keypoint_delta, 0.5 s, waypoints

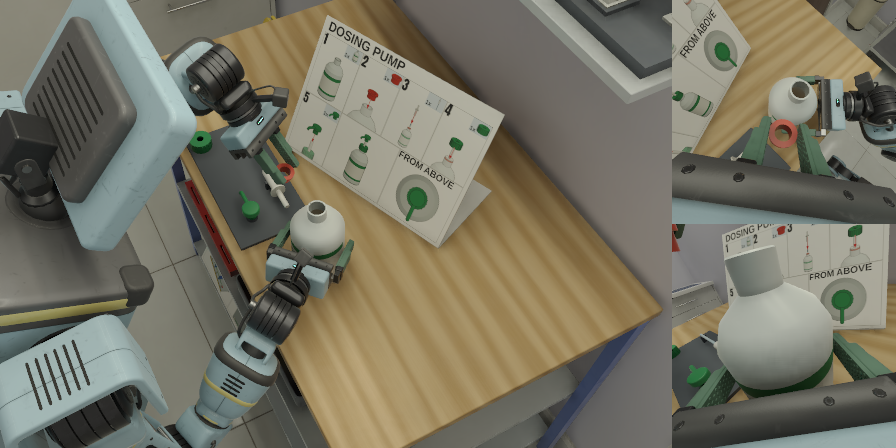R -29 1119 757, 35 21 91, 94 0 -35, 110. L -87 978 806, 50 82 -28, -49 0 -87, 33. Camera 1210, 0 82 58, 100 0 0

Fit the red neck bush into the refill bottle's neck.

R499499500502500500501500499 L526497474515499527484499471
